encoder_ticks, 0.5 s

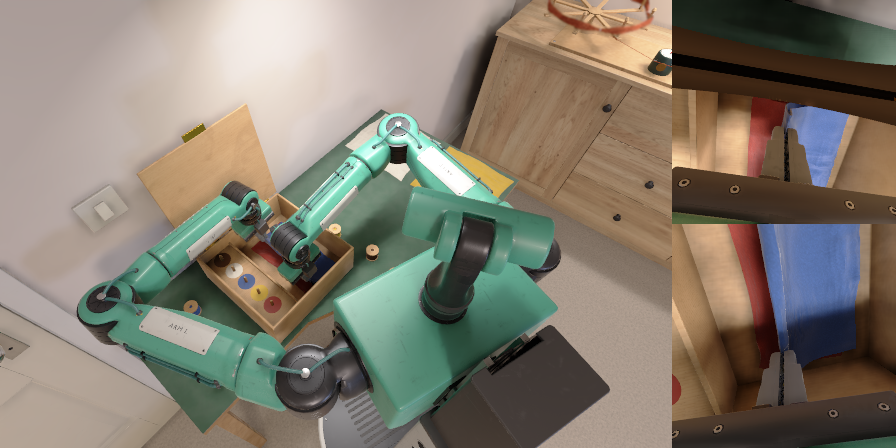R joints 96 -4 -101 105 92 -85 88, 388 121 66, 4 -13 -99, 34 -93 13, 2. L joints 92 45 -98 108 -90 75 -97, 568 177 70, 5 -13 -99, 34 -93 14, 2. Torso joints 539. Base. Camera -95 275 1019, 51 -27 -82, -49 -87 -2
3137,2005,896,3240,3099,1082,3046,2,3093,2559,929,3274,1019,2903,942,2,539,0,0,2048

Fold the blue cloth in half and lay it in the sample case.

3118,1963,869,3208,3083,1102,3058,0,3081,2588,902,3285,1002,2868,924,0,536,0,0,2048
